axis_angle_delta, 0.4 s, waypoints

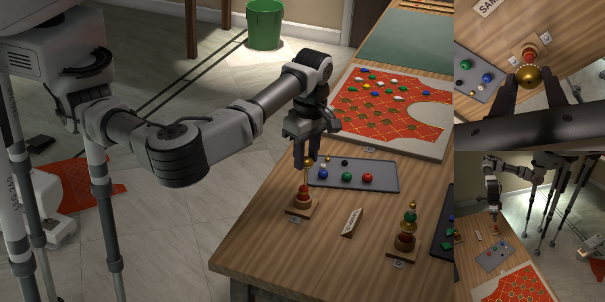R 672 175 138, 1 0 -100, -40 -92 -1, 35. Camera 977 -890 907, -35 75 -56, 91 42 0

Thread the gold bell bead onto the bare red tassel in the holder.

position: 0.0 0.0 -2.1; gripper: 2.9
